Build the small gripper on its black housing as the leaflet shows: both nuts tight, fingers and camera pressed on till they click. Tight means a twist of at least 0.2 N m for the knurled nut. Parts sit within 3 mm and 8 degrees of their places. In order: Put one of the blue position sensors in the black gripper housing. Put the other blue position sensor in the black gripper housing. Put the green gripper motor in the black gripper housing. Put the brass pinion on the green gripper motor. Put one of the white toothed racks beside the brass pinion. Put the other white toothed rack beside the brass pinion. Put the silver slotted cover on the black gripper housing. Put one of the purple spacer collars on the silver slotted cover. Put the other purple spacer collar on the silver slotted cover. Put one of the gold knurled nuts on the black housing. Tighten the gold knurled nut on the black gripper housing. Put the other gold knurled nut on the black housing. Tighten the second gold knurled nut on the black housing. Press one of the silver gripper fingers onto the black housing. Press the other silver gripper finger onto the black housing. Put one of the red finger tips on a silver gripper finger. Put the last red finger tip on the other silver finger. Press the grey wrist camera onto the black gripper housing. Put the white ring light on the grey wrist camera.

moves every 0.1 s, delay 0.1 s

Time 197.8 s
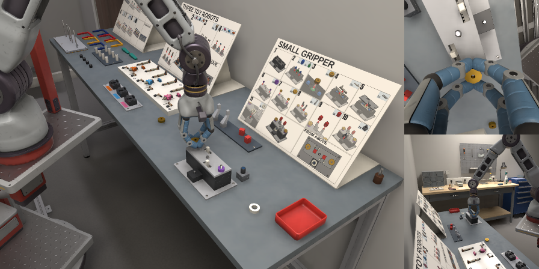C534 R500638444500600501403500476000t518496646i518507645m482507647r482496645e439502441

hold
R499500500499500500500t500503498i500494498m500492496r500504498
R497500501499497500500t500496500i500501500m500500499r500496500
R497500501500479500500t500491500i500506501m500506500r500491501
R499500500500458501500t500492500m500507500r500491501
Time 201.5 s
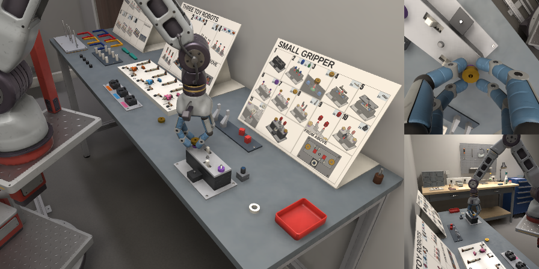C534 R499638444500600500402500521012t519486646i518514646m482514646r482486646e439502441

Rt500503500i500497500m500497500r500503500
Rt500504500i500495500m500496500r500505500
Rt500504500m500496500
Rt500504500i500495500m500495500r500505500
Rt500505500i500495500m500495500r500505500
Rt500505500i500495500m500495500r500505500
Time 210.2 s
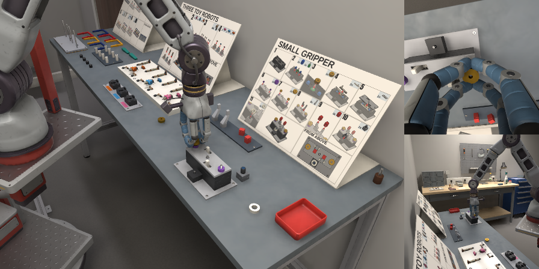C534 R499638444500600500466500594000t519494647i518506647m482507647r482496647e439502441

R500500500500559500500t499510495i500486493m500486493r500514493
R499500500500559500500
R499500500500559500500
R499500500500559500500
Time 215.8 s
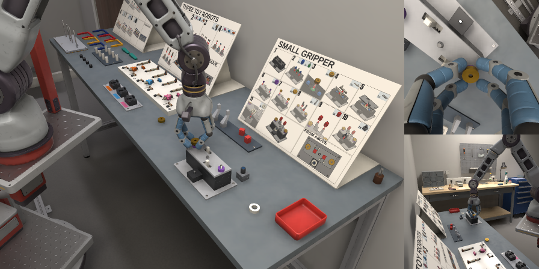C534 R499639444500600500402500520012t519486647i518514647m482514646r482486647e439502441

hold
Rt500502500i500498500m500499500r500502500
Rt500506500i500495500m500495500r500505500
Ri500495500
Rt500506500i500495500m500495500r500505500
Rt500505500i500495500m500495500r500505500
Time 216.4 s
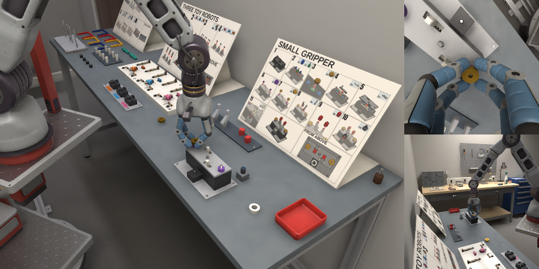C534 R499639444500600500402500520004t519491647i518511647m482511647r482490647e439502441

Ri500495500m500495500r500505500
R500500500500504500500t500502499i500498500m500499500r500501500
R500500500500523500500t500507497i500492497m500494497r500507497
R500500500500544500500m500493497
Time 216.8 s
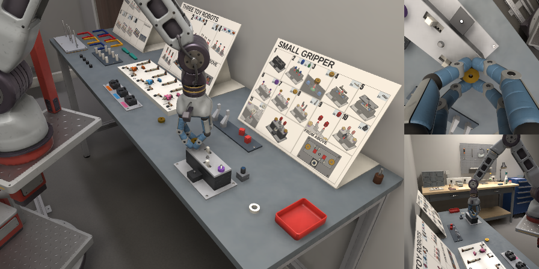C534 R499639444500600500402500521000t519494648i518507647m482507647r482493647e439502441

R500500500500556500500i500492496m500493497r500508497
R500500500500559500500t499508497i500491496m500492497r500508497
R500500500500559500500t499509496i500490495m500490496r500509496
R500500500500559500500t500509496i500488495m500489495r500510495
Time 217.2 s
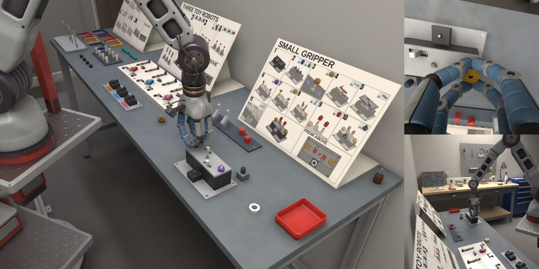C534 R499639444500600500439500579000t519495647i518506647m482507646r482495646e439502441

R500500500500559500500t500510495i500487493m500488494r500512494
R500500500500559500500t500511495i500486493m500486494r500513494
R499500500500559500500
R499500500500559500500
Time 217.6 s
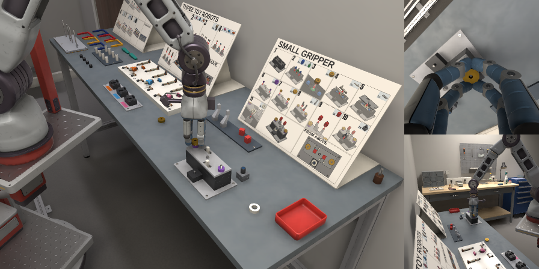C534 R499639444500600500517500599000t519495647i518506647m482507646r482495646e439502441

R499500500500559500500
R499500500500559501500
R499500500500559501500
R499500500500560500500
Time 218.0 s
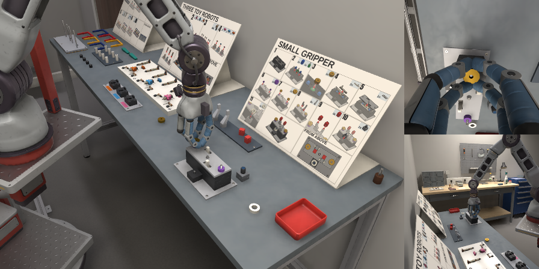C534 R499639444500600500584500554000t519496647i518507647m482507647r482496646e439502441

R498500500500560500500
R498500500500559500500t500509495m500487494r500511494
R499500501500559500500i500486494
R499500501499559500500
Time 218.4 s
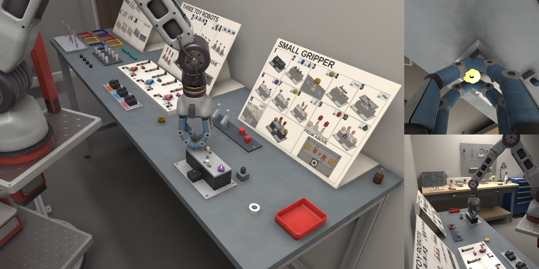C534 R499639444500600500597500474000t519496647i518507647m482507647r482496646e439502441

R499500501500559500500t499510495i500485493m500486493r500512494
R499500501500559500500
R500500500500559500500
R500500500500559500500
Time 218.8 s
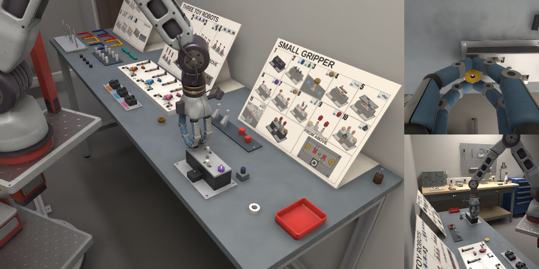C534 R499639444500600500546500411000t519496647i518507647m482507646r482496646e439502441

R499500499500559500500
R499500500500559500500m500489495
R499500500499559500500
R499500500499559500500t500509496
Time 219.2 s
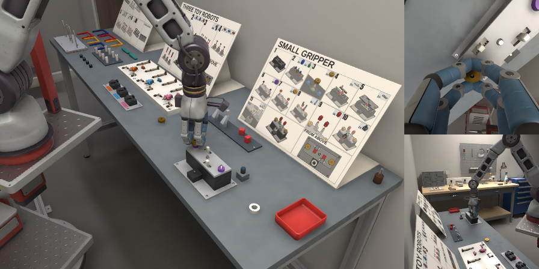C534 R499639444500600500466500406000t518497646i518503646m482505646r482497645e439502441

R499500500500559500500
R499500500500556500500
R499500501500537500500
Rt500509495i500490495m500490495r500509495
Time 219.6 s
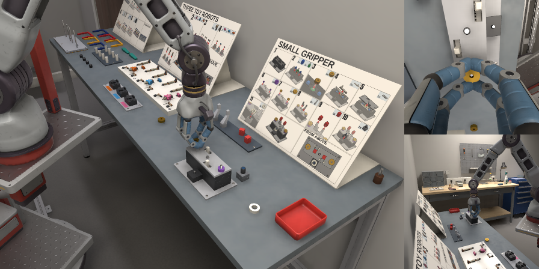C534 R499639444500600500408500461000t519495647i518503645m482505646r482498645e439502441

Rr500509496
Rt499511495i500489495m500488494r500510495
R499500500500496501500t499510495
R499500500500477501500t499506497i500494497m500494497r500505497
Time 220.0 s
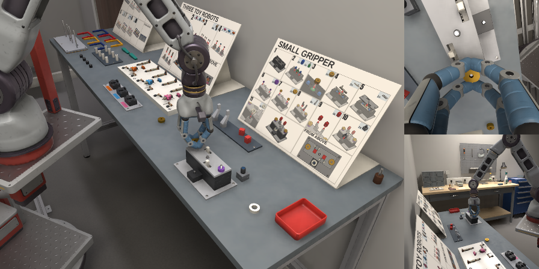C534 R499639444500600500404500473000t519495647i518503645m482505646r482497645e439502441

R500500501500455500500t499497499i500504500m500503500r500496500
R500500501500443500500t499490500i500510501m500509501r500491501
R500500501500440500500t500488501i500511501m500509501r500491501
R500500501501439500500t500490501i500509501
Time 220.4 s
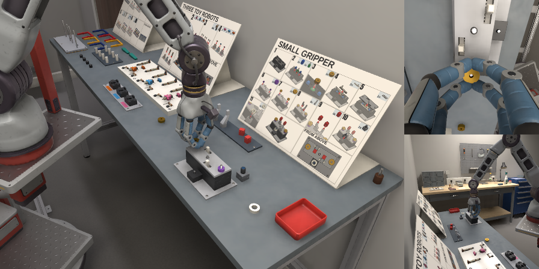C534 R499639444500600499428500430000t518493646i518507646m482507646r482492646e439502441

R500500500501439500500t500496501
R500500500500441500500t500501500i500501500r500499500
R500500500500441500500t500502500i500499500
R500500500500441500500
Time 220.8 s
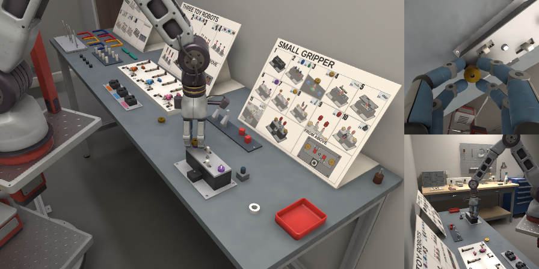C534 R499639444500600500504500400015t518484647i518516647m482514646r482486647e439502441

R500500499500441500500
R500500500500441500500
R500500500501441501500
R500500500501441501500
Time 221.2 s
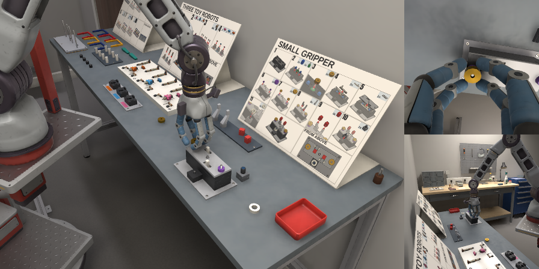C534 R499639444500600500577500436013t518486647i518514647m482514646r482486647e439502441

R500500500500441500500
R500500500500441500500
R500500500500441500500
R500500500501441500500
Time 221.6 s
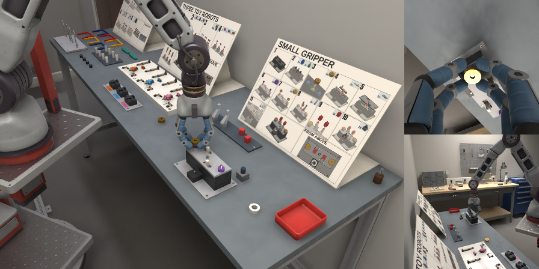C534 R499639444500600500599500513012t518486647i518514647m482514646r482486647e439502441

R500500500500441500500
R500500500500441500500
R500500500500441500500
R500500500500441500500
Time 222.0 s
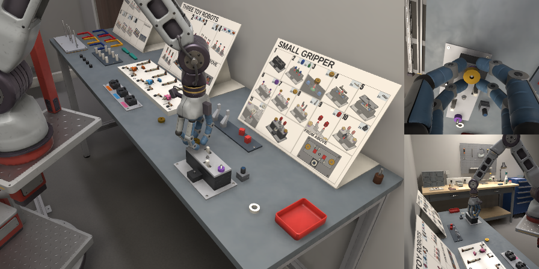C534 R499639444500600500557500582012t518486647i518514647m482514646r482486647e439502441

R500500500500441500500
R500500500500441501500
R500500500500441501500
R500500500500441500500
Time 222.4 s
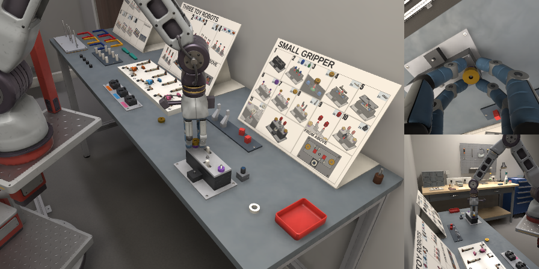C534 R499639444500600500478500598012t518486647i518514647m482514646r482486647e439502441

R500500500501441500500
R500500500500441500500
R500500500500445500500
R500500501500464500500
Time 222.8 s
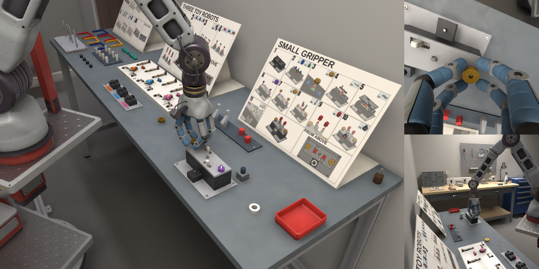C534 R499639444500600500413500550012t518486647i518514647m482514646r482486647e439502441

R500500500500485500500
hold
hold
Rt500502500i500498500m500499500r500502500
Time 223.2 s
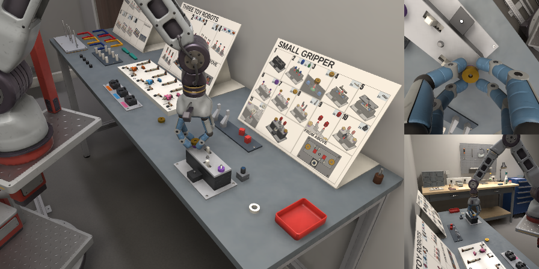C534 R499639444500600500402500519012t518486647i518514647m482514646r482486647e439502441

Rt500505500i500495500m500495500r500505500
Rt500505500i500495500r500505500
Rt500505500i500495500m500495500r500505500
Rt500505500i500495500m500495500r500506500
Rt500505500i500495500m500495500r500505500
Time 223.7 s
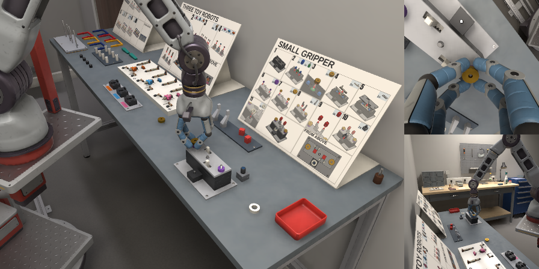C534 R499639444500600500402500520003t519491647i518510647m482509647r482491647e439502441

R500500500500504500500t500505498i500494497m500494498r500506497
R500500500500522500500t500512494i500483492m500484492r500517492
R500500500500543500500t500514493i500480490m500481490r500520490
R500500500500555500500t500515492i500480489m500480489r500521489
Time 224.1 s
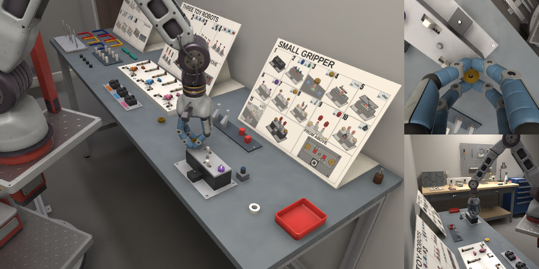C534 R499639444500600500405500531000t519494647i518506646m482506646r482494646e439502441

R500500500500557500500t500517491i500477487m500479488r500522487
R499500500500557500500t500520489i500474484m500475485r500525484
R499500500500558500500t499522487i500471481m500472482r500528481
R499500500500558500500t499524485i500468478m500469479r500531478
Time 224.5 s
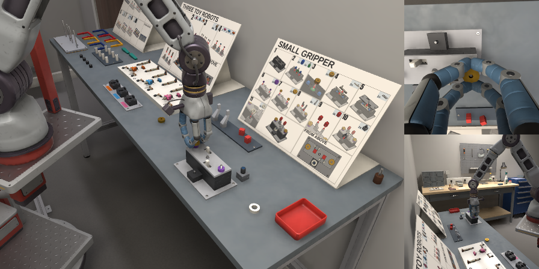C534 R499639444500600500454500589000t519495646i518505646m482504645r482497646e439502441

R499500500500558500500t499526483i500465475m500466476r500534475
R499500500500557500500
R499500500500557500500t500526484r500533476
R499500500500558500500
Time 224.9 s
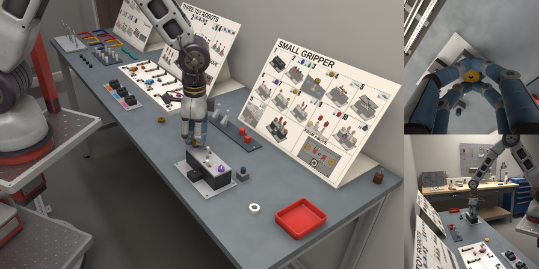C534 R499639444500600500533500595000t519495646i518505646m482504645r482497645e439502441

R499500500500558500500
R499500500500557501500
R499500500500557501500
R499500501500558500500
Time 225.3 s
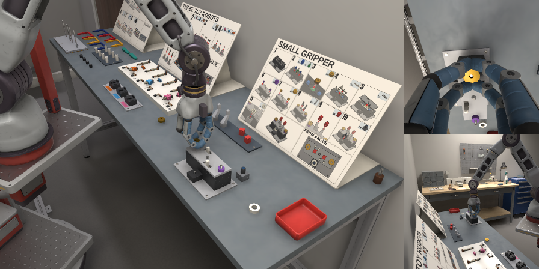C534 R499639444500600500591500542000t519496646i518505646m482505646r482497646e439502441

R499500501500558500500
R499500501500557500500
R499500501500557500500
R499500501499558500500
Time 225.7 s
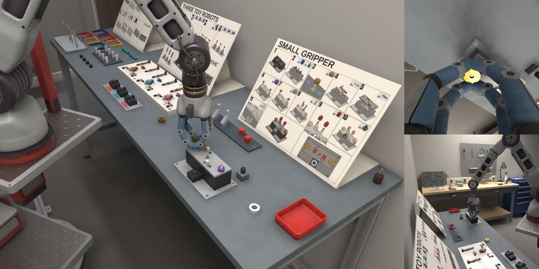C534 R499639444500600500593500463000t519496646i518505646m482505646r482496646e439502441

R499500501500558500500
R500500500500558500500
R500500500500557500500
R500500500499557500500
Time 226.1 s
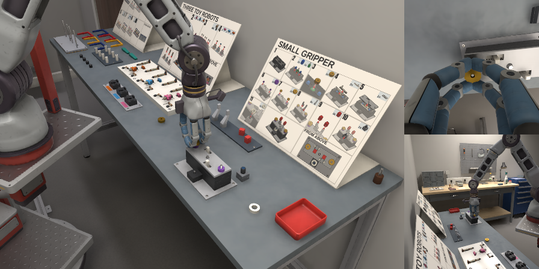C534 R499639444500600500537500407000t519496646i518505646m482505646r482496646e439502441

R499500500499557500500
R499500500500558500500
R499500500500558500500
R499500500500558500500
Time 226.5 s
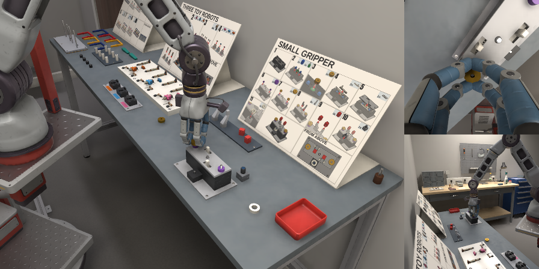C534 R499639444500600500459500409000t519495646i518505646m482505646r482496646e439502441

R499500500499554500500
R498500500499535500500
R499500500500514500500
hold
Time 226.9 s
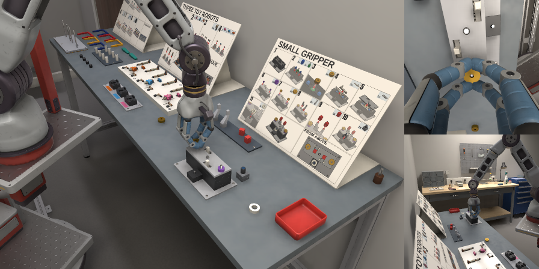C534 R499639444500600499410500456000t519495646i518505646m482505646r482496646e439502441

hold
R499500501t499525484i500466476m500465476
Rt499516490i500476485m500476485r500523485
Rt500497497i500499496m500498496r500500496
Rt500484500i500516500m500515500r500483500
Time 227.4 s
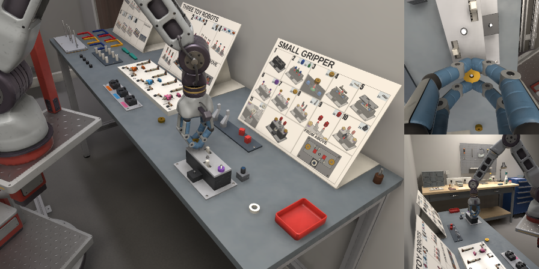C534 R499639444500600500409500458000t519495646i518504646m482505646r482496646e439502441

Rt500484501i500519502m500517501r500482501
Ri500519503
Ri500509501
Rt500498500i500503500
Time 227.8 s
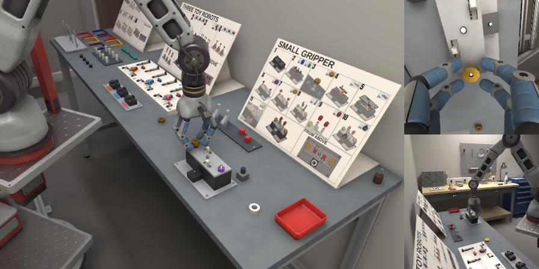C534 R499639444500600500409500458028t519478647i518522647m482521646r482479646e439502441

hold
R500496500
R500493500500497500500
R500494499499479500500
R501498499498459499500
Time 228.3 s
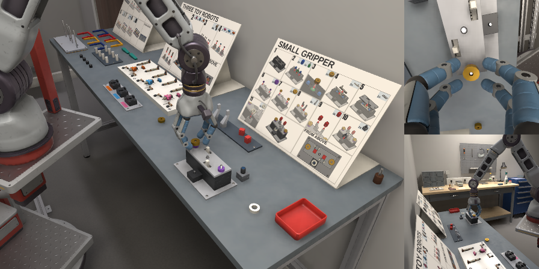C534 R499637444500600500410500457031t519477646i518524646m482522646r482477646e438502441

R502500500498448498500
R502500501499446498500
R501500501499446497500
R501500501499446497500
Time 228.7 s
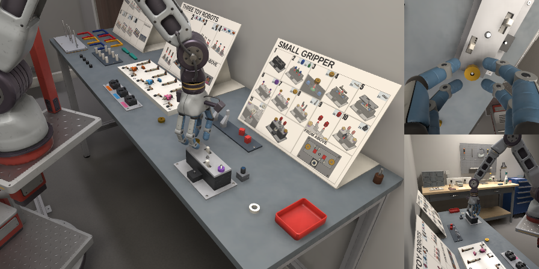C534 R500637444503600498454500411031t519477646i518524646m482522646r482477646e437501442

R501500502500446497500
R501500502501446497500
R500499502501446497500
R500499503502446498500
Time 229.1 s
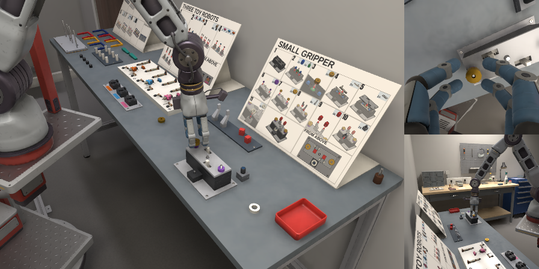C534 R500637445507600502528500404031t519477646i518524646m482522646r482477646e436500441

R499500503502447498500
R498500503503448498500
R498500503503447499500
R498499503503446499500
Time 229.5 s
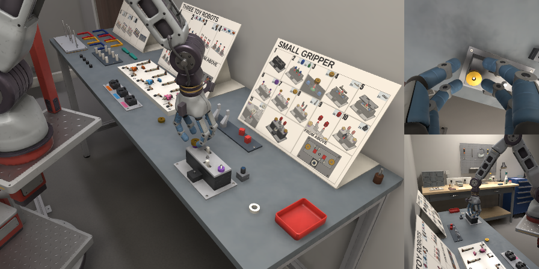C534 R500637446506599510585500448031t519477646i518524646m482522646r482477646e436500439

R496499502503446499500
R495499500503446500500
R496500499502446501500
R495500499502445501500
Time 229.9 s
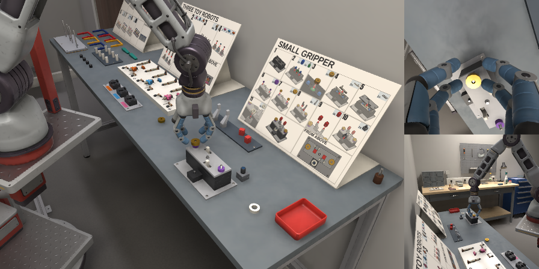C534 R498636447497599515598500521031t519477646i518524646m482523646r482477646e438502438

R495499498502445502500
R495500497502446503500
R497500496502446503500
R497500495501449502500
